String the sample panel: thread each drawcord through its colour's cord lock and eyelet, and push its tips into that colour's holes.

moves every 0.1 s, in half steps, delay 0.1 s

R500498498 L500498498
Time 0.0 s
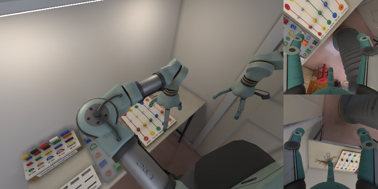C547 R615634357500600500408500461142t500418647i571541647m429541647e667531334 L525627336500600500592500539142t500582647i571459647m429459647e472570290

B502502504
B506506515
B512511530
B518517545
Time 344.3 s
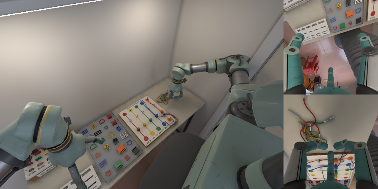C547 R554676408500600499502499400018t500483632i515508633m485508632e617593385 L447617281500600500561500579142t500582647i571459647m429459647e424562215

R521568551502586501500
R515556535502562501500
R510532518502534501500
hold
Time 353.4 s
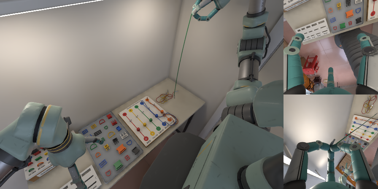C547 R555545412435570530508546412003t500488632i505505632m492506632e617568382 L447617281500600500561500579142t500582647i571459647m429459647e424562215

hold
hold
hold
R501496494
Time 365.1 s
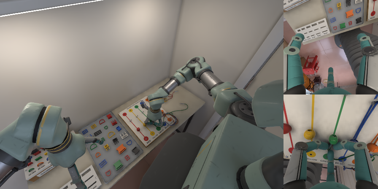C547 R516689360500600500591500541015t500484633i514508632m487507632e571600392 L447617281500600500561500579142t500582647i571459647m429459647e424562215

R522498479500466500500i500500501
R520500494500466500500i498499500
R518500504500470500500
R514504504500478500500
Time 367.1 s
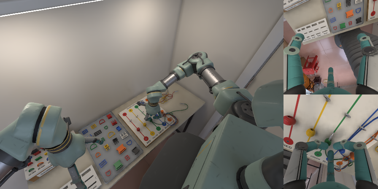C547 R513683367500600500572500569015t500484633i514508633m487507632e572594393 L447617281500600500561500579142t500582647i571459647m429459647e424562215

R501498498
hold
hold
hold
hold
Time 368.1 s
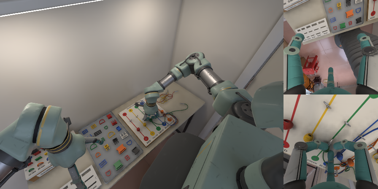C547 R510687370500600500567500574017t500484632i515508633m486509632e568595393 L447617281500600500561500579142t500582647i571459647m429459647e424562215

hold
hold
R502498496500500500500m499498501
hold
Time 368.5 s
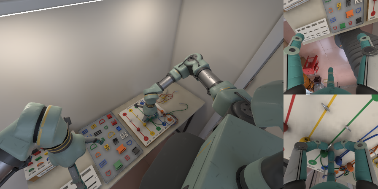C547 R510690370500600500566500575018t500483632i515508633m486510632e567596392 L447617281500600500561500579142t500582647i571459647m429459647e424562215

Rt500504500i496498500m499499500
Rt500505500
Rt500505500i496497500
Rt500499500i495497500
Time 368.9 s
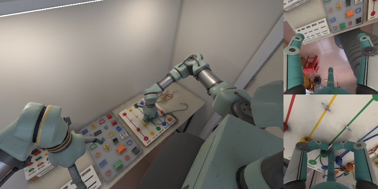C547 R510690370500600500566500575015t500486633i512507633m486510633e567596392 L447617281500600500561500579142t500582647i571459647m429459647e424562215

Rt500500499i499499500
R501498498t500502498i497498497m503497498
Rt500506497i497497496m505495496
Ri496497496m506495496
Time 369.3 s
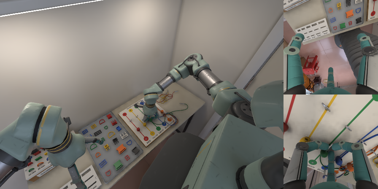C547 R510690370500600500566500575013t500486633i510506633m486510632e567596392 L447617281500600500561500579142t500582647i571459647m429459647e424562215

Rt500504498i498497498m504496497
Ri498497498
R498498499i497497498
R490498508500502500500m501497499
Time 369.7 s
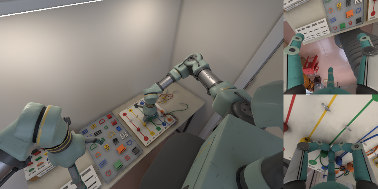C547 R510690370500600500566500575007t500488632i508506631m490508630e567596392 L447617281500600500561500579142t500582647i571459647m429459647e424562215

R479498521500504500500t500504498i497496497
R472498529500506500500t500504498m501497499
R471498531i497496497
R479502521500504500500m502498499
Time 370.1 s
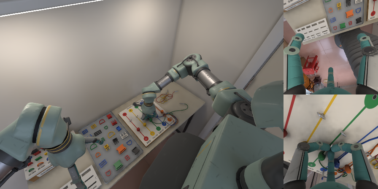C547 R506690373500600500568500574005t500489631i506506631m491507629e565596392 L447617281500600500561500579142t500582647i571459647m429459647e424562215

R488504512t500502500i499497499m501498500
R497504503
hold
Ri499497498m501498499
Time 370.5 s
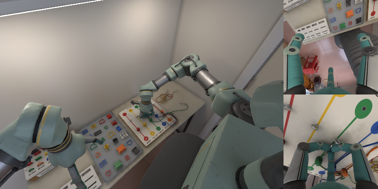C547 R503691377501600500569500572004t500490631i506506631m491507630e563597392 L447617281500600500561500579142t500582647i571459647m429459647e424562215

hold
hold
Rt500501499i499498499m500499499
Rt500501500i500499500m500499500
Rt500499500i501501500m499501500
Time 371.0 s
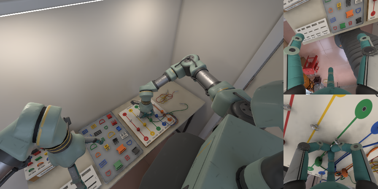C547 R503691377500600500569500572004t500490631i506506631m491507630e563597392 L447617281500600500561500579142t500582647i571459647m429459647e424562215

Rt500497500i503501500m497501500
Rt500496500i504502500m497502500
Ri503501500
Rm501500500
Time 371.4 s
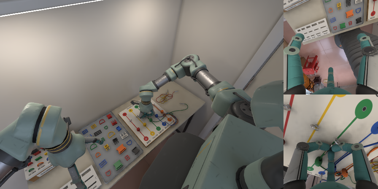C547 R503691377500600500569500572009t500487631i508508631m489508630e563597392 L447617281500600500561500579142t500582647i571459647m429459647e424562215

Ri502500500m501499500
R500492500m501499500
R501478498
R507468494500502500500
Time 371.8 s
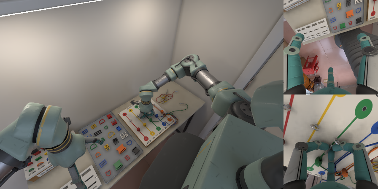C547 R503691377500600500569500572011t500486631i510508631m489508631e563597392 L447617281500600500561500579142t500582647i571459647m429459647e424562215

R519466487500506500500
R528474482500508500500t500499501i502500501m499500501
R531484481500508500500i503500501m498500502
R523490482500506500500
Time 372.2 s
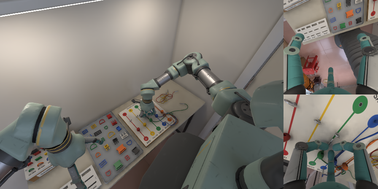C547 R506686375500600500571500571012t500485632i511508631m489508631e566594392 L447617281500600500561500579142t500582647i571459647m429459647e424562215

Rm498500501
R504496495
hold
hold
hold
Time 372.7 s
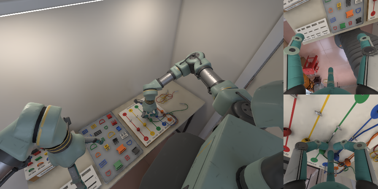C547 R509685373500600500573500569015t500485632i513508632m487507632e569594393 L447617281500600500561500579142t500582647i571459647m429459647e424562215

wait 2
R494514499500502500500
R489528500
R489534500500502500500
R496528500502502501500
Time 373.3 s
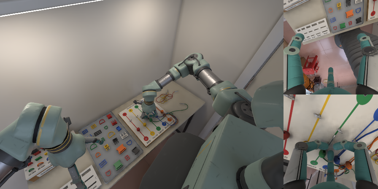C547 R507688373500600500573500568015t500485632i513508632m487508632e567596392 L447617281500600500561500579142t500582647i571459647m429459647e424562215

R498514499
hold
hold
R501500498t500499501
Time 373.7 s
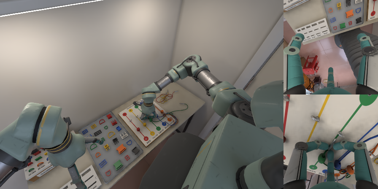C547 R507691373500600500574500567015t500485632i513508632m487507632e566598392 L447617281500600500561500579142t500582647i571459647m429459647e424562215

Rm499501501
Rt500504501i497498501m503499501
Rm504498501
Rt500505500i496497500
R503500499t500505500i496497500m504497500
Rt500499500i496497500m504497500
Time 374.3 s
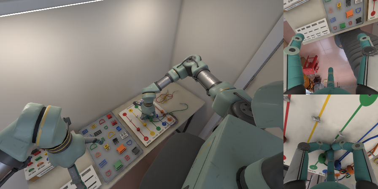C547 R507691373500600500574500567008t500489633i510506633m490506633e566598392 L447617281500600500561500579142t500582647i571459647m429459647e424562215

Rt500499500i496497500m500499500
Ri495496499m500500499
Ri495497499
Ri495497500
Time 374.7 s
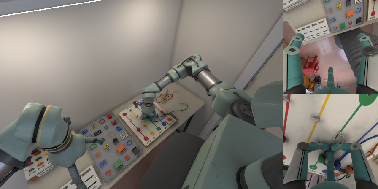C547 R507691374500600500574500567005t500488633i507505633m490505633e566598392 L447617281500600500561500579142t500582647i571459647m429459647e424562215

Ri496496500
Ri496496500
Rt500501499i499498498
Rt500504498i497496497m504498498
Rt500505497i496496495m505497496
Rm505497497
hold
